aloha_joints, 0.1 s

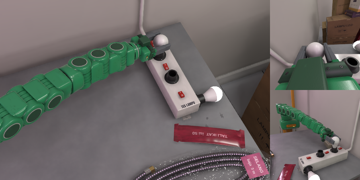R joints 29 31 -26 3 75 -4 -74, 1094 166 902, 96 18 -21, 18 -98 1, 58. Camera 561 -726 2169, 23 48 -84, 92 -39 3
[0.503, 0.538, -0.447, 0.060, 1.311, -0.073, -1.300, 0.62]

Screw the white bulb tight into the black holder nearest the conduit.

[0.392, 0.515, -0.417, 0.086, 1.389, -0.139, -1.250, 0.57]
